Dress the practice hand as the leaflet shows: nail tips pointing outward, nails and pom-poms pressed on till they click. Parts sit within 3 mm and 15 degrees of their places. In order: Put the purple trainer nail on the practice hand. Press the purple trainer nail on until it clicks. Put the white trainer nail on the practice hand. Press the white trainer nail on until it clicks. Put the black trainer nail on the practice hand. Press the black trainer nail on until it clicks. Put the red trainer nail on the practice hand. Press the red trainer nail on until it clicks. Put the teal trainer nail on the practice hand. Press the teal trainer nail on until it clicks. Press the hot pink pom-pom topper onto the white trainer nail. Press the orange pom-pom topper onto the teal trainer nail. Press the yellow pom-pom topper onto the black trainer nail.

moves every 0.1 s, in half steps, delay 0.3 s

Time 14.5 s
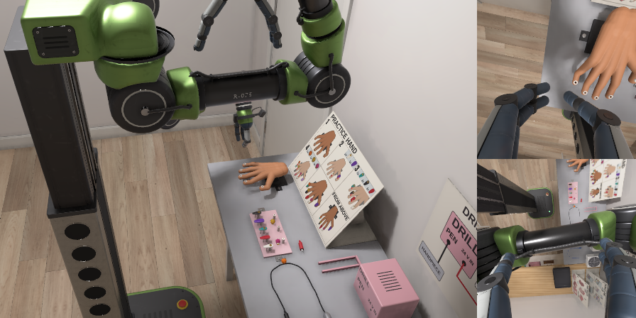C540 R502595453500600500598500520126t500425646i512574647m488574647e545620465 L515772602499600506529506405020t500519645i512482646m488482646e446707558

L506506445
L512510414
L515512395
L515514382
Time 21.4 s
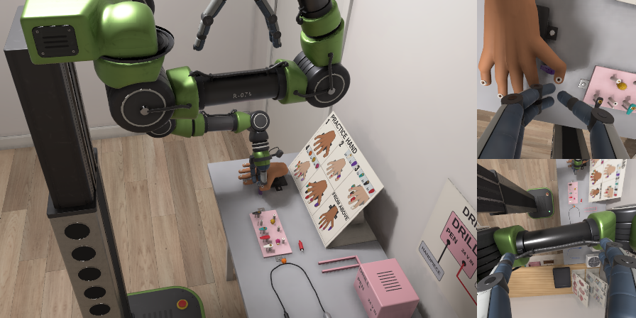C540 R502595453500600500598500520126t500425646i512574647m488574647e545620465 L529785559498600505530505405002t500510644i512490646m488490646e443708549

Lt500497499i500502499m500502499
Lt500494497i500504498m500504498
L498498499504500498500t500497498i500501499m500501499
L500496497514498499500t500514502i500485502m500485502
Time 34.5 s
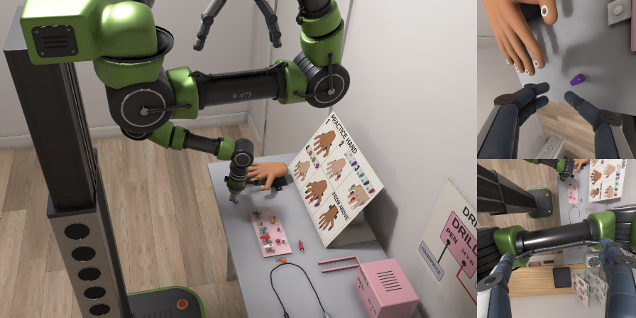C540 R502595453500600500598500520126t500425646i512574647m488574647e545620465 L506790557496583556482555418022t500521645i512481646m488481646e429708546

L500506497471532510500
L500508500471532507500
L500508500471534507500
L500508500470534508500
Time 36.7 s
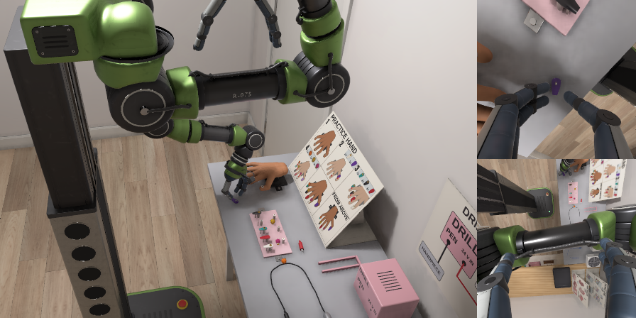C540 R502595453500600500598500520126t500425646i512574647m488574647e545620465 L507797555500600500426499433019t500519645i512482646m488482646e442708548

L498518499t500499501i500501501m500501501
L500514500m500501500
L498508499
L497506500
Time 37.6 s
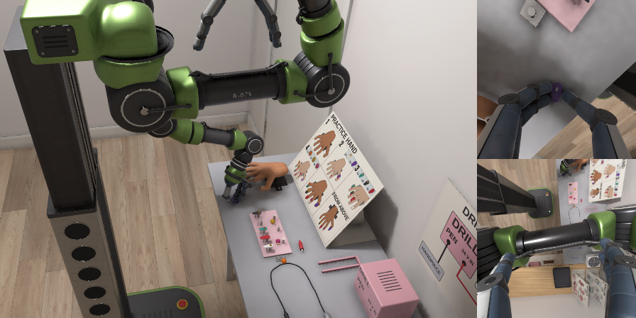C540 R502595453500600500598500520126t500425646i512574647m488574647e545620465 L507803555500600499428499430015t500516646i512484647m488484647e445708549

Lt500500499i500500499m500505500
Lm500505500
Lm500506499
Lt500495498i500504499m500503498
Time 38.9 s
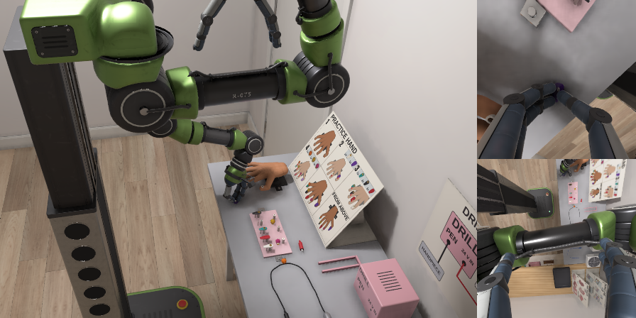C540 R502595453500600500598500520126t500425646i512574647m488574647e545620465 L507802555500600500428499430001t500509645i512490647m488492646e445708549

L496498499
L496496499
L497494497
L497492497
L497492497
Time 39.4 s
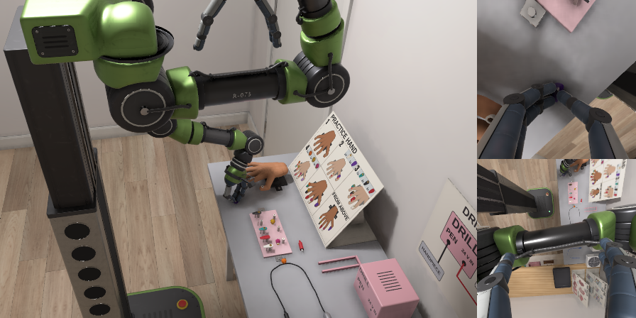C540 R502595453500600500598500520126t500425646i512574647m488574647e545620465 L507802555500600500428499430001t500509645i512491647m488491647e445708549

hold
hold
hold
hold
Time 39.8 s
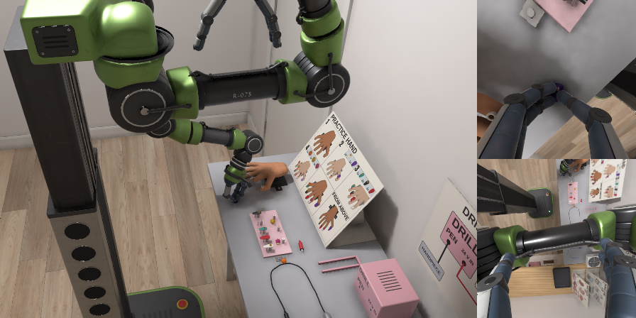C540 R502595453500600500598500520126t500425646i512574647m488574647e545620465 L507801555500600500428499430001t500509645i512491646m488491647e444708549

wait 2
L498496483506506489500
L498492465512514479500
L497492453517520470500
L500492450518522466500
L503496453517522464500
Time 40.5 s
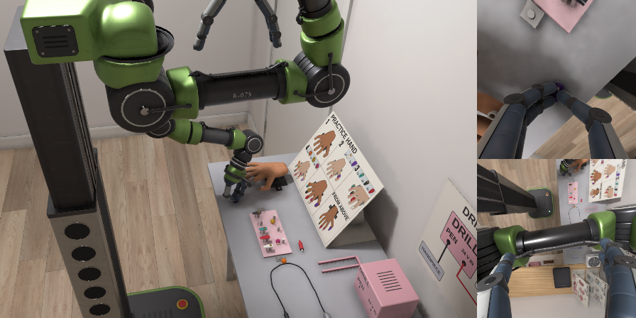C540 R502595454500600500598500520126t500425646i512574647m488574647e545620465 L507801554503600501427503432001t500509645i512491646m488491647e440708548

L506498453517522464500
L506500453515522466500
L506502453517522467500
L506502455518522466500
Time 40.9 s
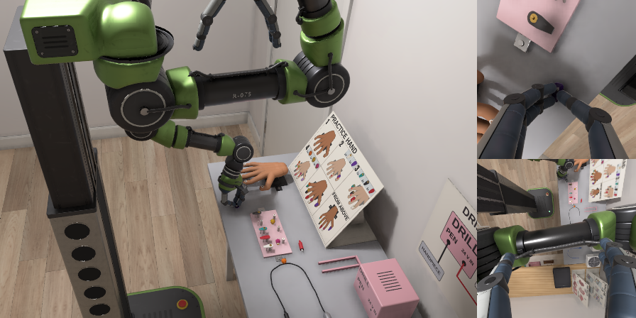C540 R502595453500600500598500520126t500425646i512574647m488574647e545620465 L508800546520597510422522442001t500509645i512491647m488491647e430708546

L504502454517522464500
L504500454517524464500
L504500454515524466500
L506502455515524466500
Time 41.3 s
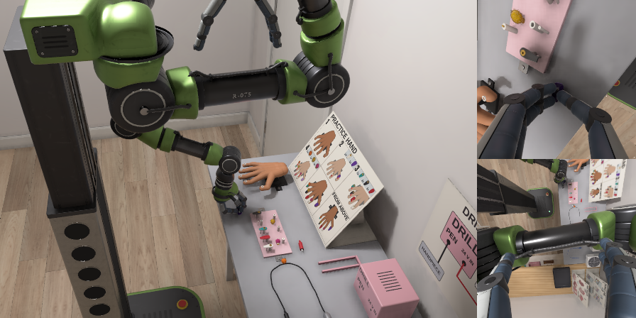C540 R502595453500600500598500520126t500425646i512574647m488574647e545620465 L510800538541590516422544456001t500509645i512491647m488491647e422708548

L507502457515522466500
L508502460517522467500
L509502464516520469500
L517504470511514478500
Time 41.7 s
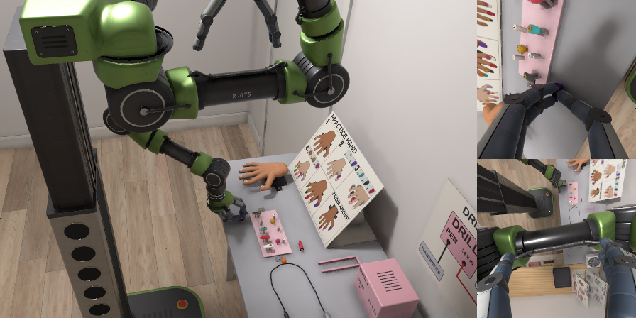C540 R502595453500600500598500520126t500425646i512574647m488574647e545620465 L511800530561577518428564472001t500509645i512491647m488491647e417707552

L524506478504506485500
L527506486502502491500
L525504492
L519504495500500497500
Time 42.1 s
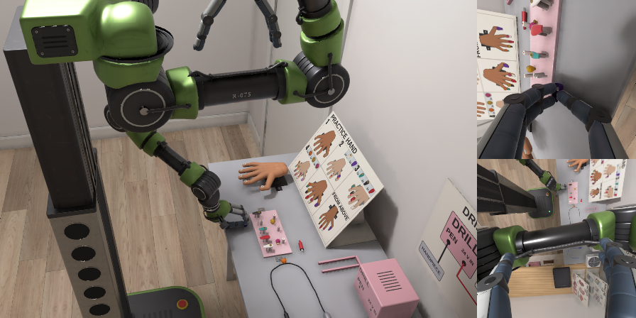C540 R502595453500600500598500520126t500425646i512574647m488574647e545620465 L514801524576563516439578487001t500509645i512491647m488491647e419707554

L514502499
hold
hold
hold
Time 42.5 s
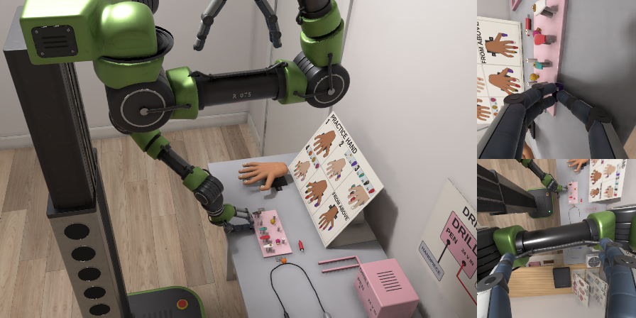C540 R502595453500600500598500520126t500425646i512574647m488574647e545620465 L519802522579559516442580488001t500509645i512491647m488491647e423708552

hold
hold
hold
hold
Lt500496499i500503499
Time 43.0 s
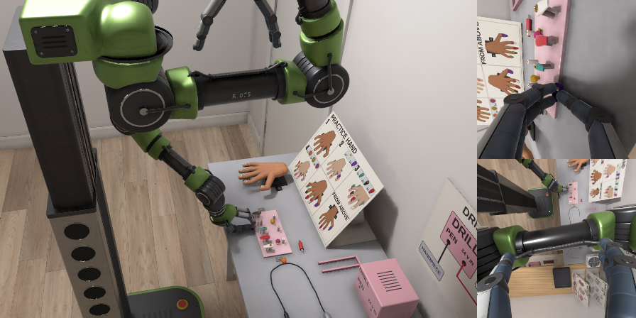C540 R502595453500600500598500520126t500425646i512574647m488574647e545620465 L520802522579560516442580488001t500509645i512491647m488491647e423708552

Lt500500499i500500499m500500499
Lt500503500i500498500m500497500
Lt500505500i500497500m500496500
Lt500506501i500497500
Lt500506501
Lt500506501
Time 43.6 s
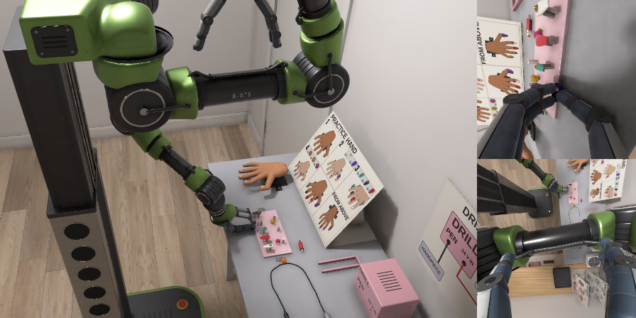C540 R502595453500600500598500520126t500425646i512574647m488574647e545620465 L520802522579560516442580488001t500509644i512490646m488491646e423708552

L496502502501500498500
Lt500505501
Lt500505502
Lt500505502
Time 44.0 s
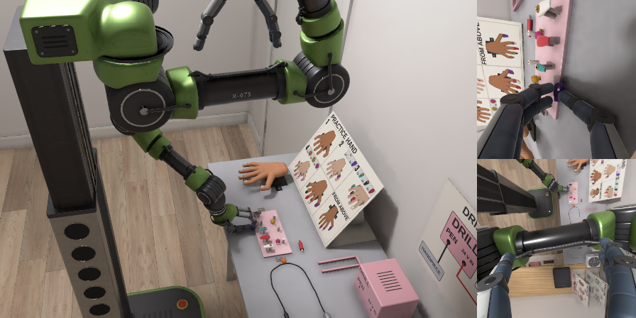C540 R502595453500600500598500520126t500425646i512574647m488574647e545620465 L520801522579560516441580488007t500512645i512488646m488487647e423708552

hold
hold
Lt500505501
hold
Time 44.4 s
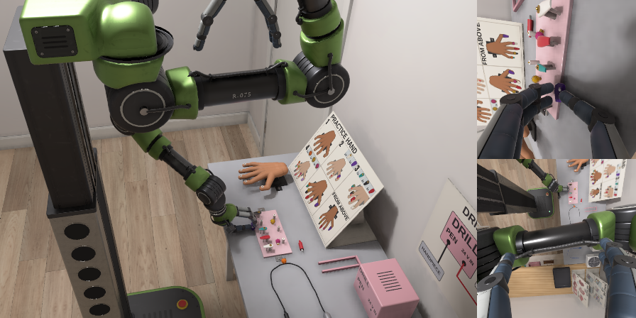C540 R502595453500600500598500520126t500425646i512574647m488574647e545620465 L520801522579559516442580488008t500513645i512487646m488487647e423708552

L496502502t500506501
L494500501t500506502
L492500501
L490500499
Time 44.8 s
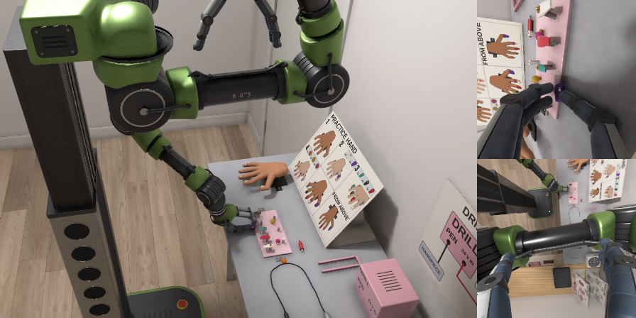C540 R502595453500600500598500520126t500425646i512574647m488574647e545620465 L520801522579559516442581488008t500513645i512487646m488487647e423708552

L489500501
L489498501499500507500
L492494501496500517500
L496490502495500525500t500510500i500495500m500495500
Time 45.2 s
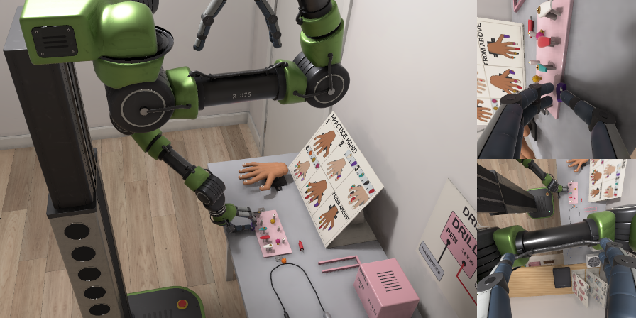C540 R502595453500600500598500520126t500425646i512574647m488574647e545620465 L520801522579559516442581488010t500514646i512487646m488487647e423708552

L500490500494500526500t500510500
L503492500495500527500
L504494501494500532500
L506494502493500536500m500499500
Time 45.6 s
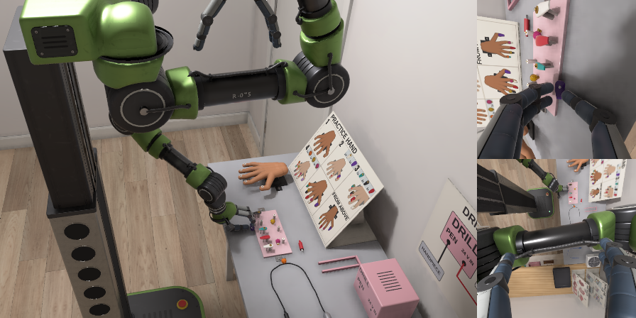C540 R502595453500600500598500520126t500425646i512574647m488574647e545620465 L519800522573567515434574487017t500520646i512485646m488485647e423708551

L507494501492500538500t500501500i500499500
L507492501492500540500t500496500
L507492501492498540500t500495499
L507492501492498540500t500495499
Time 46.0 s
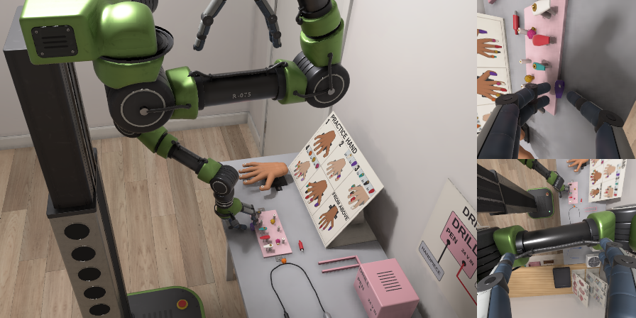C540 R502595453500600500598500520126t500425646i512574647m488574647e545620465 L519799522560579512423562485025t500525646i512483646m488482647e427708549

L507492501492500540500
L506494502493500536500
L504494501494500529500t500499500
L502496501496500520500
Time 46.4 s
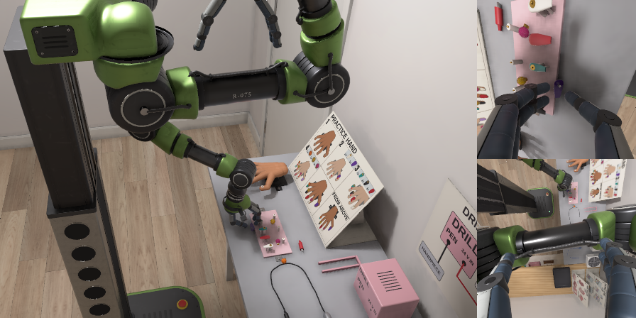C540 R502595453500600500598500520126t500425646i512574647m488574647e545620465 L520798522540591508410540482021t500521645i512482646m488482647e437708545

hold
hold
hold
hold
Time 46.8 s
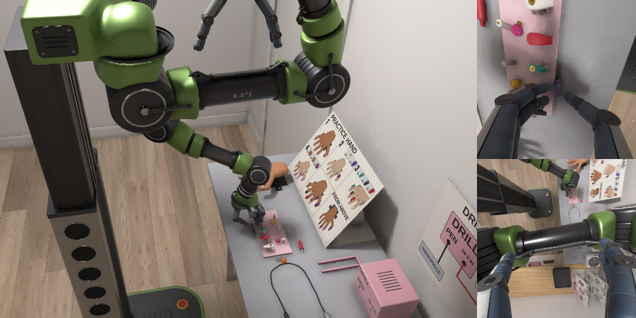C540 R502595453500600500598500520126t500425646i512574647m488574647e545620465 L521798522522598504404522481020t500519645i512482646m488482647e447707543

hold
hold
hold
L497502500504500485500
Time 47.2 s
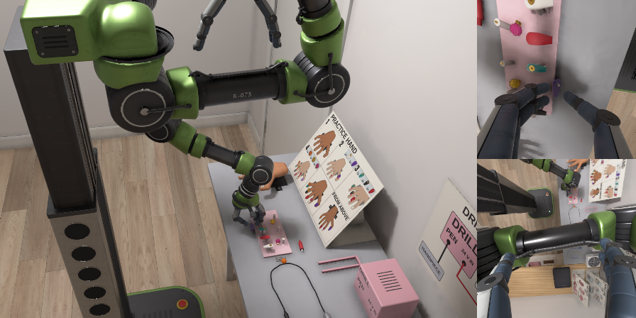C540 R502595453500600500598500520126t500425646i512574647m488574647e545620465 L521798522520598504404520480020t500519645i512482646m488482647e448707542

L497506500507500470500
L494508501508500460500
L494508501509500455500
L494508501509500455500
L494510501508500460500
